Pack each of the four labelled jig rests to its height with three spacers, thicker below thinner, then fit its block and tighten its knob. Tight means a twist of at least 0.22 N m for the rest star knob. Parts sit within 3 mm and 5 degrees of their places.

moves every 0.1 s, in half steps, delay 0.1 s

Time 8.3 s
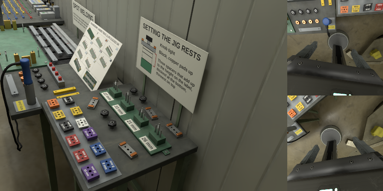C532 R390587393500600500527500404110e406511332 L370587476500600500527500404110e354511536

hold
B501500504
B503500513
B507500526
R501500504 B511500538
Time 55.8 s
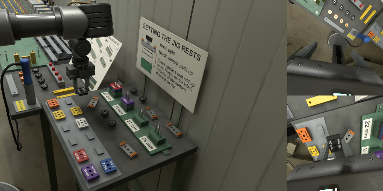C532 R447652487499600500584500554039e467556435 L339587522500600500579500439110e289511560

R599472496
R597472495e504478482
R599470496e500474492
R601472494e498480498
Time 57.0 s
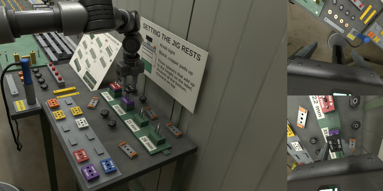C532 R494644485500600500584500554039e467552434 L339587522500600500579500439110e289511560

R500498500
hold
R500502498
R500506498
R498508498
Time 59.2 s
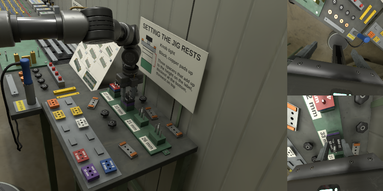C532 R494657485500600500584500554050e467561436 L339587522500600500579500439110e289511560

R498488498
R498468498
R499446496
R498428487500502500500
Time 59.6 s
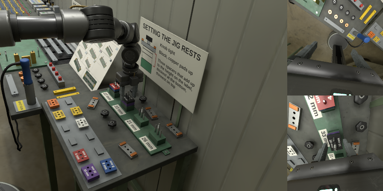C532 R494652485500600500584500554050e468557434 L339587522500600500579500439110e289511560

R495436462
R490466427
R489498402500502500500e520488400
R489516394e516496393
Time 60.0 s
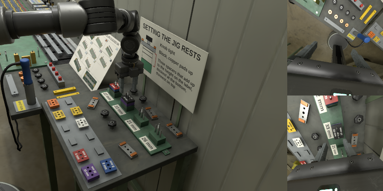C532 R492642473501600500585499553050e472551417 L338587522500600500579500439110e289511560

R487526393500502502500
R486526397
R486526397498502502500
R486526397
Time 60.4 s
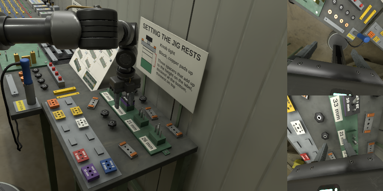C532 R490647450500600500586500552050e473554394 L339587522500600500579500439110e289511560

R487528395500502500500
R487528393500504500500
R489526396
R487528395500502500500
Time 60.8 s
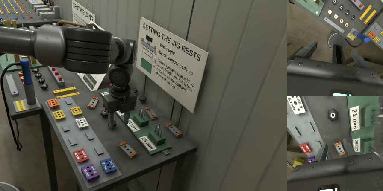C532 R487653427500600500587500550050e469559372 L339587522500600500579500439110e289511560

R486528397500502500500
R488526398
R490522410500502500500
R491516433
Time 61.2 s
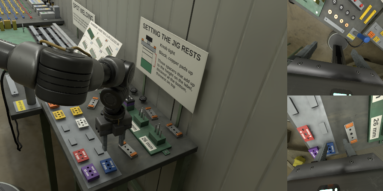C532 R484659404500600500587500549050e460565353 L339587522500600500579500439110e289511560

R496510460
R499504485
hold
hold
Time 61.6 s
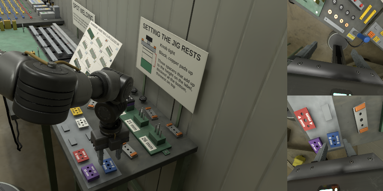C532 R484661397500600500587500549050e457566349 L339587522500600500579500439110e289511560

hold
R496518499500502500500
R494536499500504500500
R496534501
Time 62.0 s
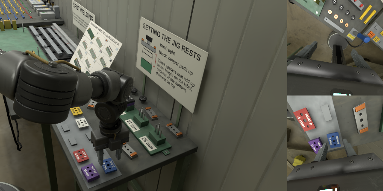C532 R483664397500600500588500548050e458566350 L338587522500600500579500439110e289511560

R500522502
R500510500
hold
hold
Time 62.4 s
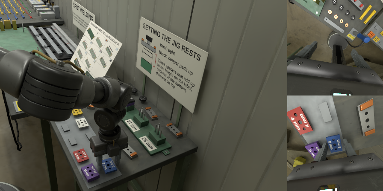C532 R483668397500600500588500547050e459566351 L339587522500600500579500439110e289511560

R500500500500500500478
hold
R500500500
hold
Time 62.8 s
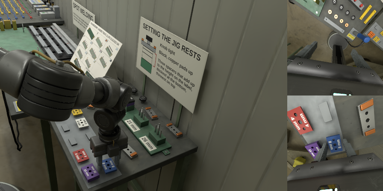C532 R483668397500600500588500547040e459566351 L339587522500600500579500439110e289511560

hold
hold
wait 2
R500480508
R501460523
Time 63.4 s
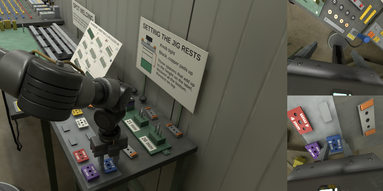C532 R483665398500600500588500547039e459566351 L339587522500600500579500439110e289511560

R506452552
R509452584498498500500
R514458603498496500500
R515468607
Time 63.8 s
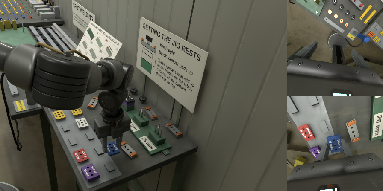C532 R485656414501600500588500548039e465563363 L339587522500600500579500439110e289511560

R513474609500498502500
R511474606500496500500
R513472609
R513472607502498500500
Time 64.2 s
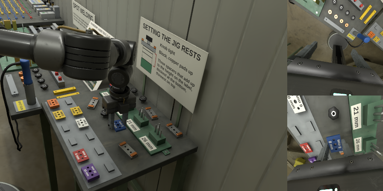C532 R488651438500600499587500550039e472559384 L339587522500600500579500439110e289511560

R513472609502496500500
R513474609e505478605
R513474607500498498500e498476610
R513472607500496498500e490470610
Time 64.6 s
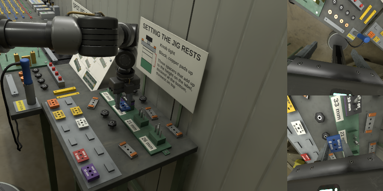C532 R491645461500600500586500552039e473555408 L339587522500600500579500439110e289511560

R513478607e483478615
R514484603500498500500
R511502578500498500500
R507518546
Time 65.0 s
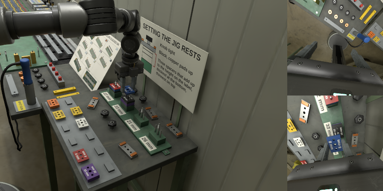C532 R493642483500600499584501554039e469552431 L338587522500600500579500439110e289511560

R502514519
hold
hold
hold
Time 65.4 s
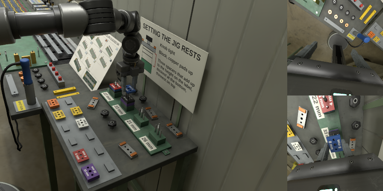C532 R494644485500600500584500554039e468554434 L339587522500600500579500439110e289511560

R500504502
R500508502
R500512500
R500514498
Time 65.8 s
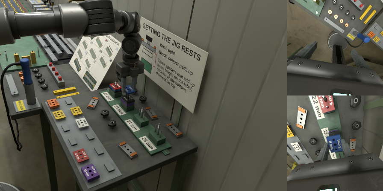C532 R494646485500600500584500554039e468555434 L339587522500600500579500439110e289511560

R500520500
R500526500
R498530500
R500528500
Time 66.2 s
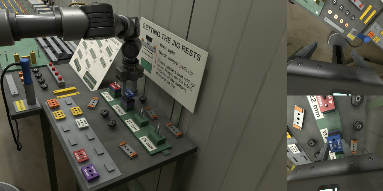C532 R494651485500600500584500554039e468559435 L339587522500600500579500439110e289511560

R500522500
R500512500
R500504500
hold
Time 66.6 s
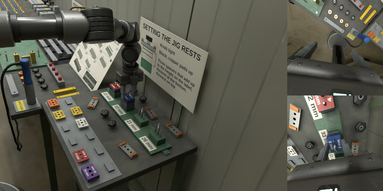C532 R494654485500600500584500554039e468561435 L339587522500600500579500439110e289511560

hold
R500500500500500500514
R500500500500500500511
hold
hold
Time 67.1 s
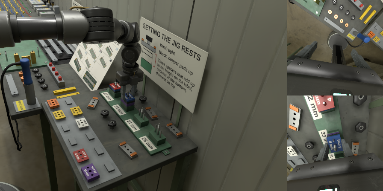C532 R494654485500600500584500554050e468561435 L339587522500600500579500439110e289511560

R498496500
R498480500
R498462500
R494440499
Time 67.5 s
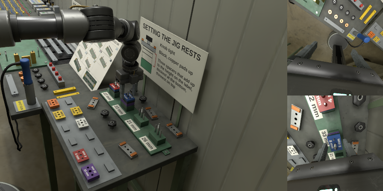C532 R494650485500600500584500554050e468558434 L339587522500600500579500439110e289511560

R484428499
R452446496e503456474
R422480494e506474471
R405506493e507498477
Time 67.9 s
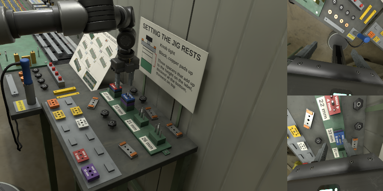C532 R483640484501600500584500554050e469550429 L338587522500600500579500439110e289511560

R403520495e508514483
R402530492e503518496
R400532492
R400530492
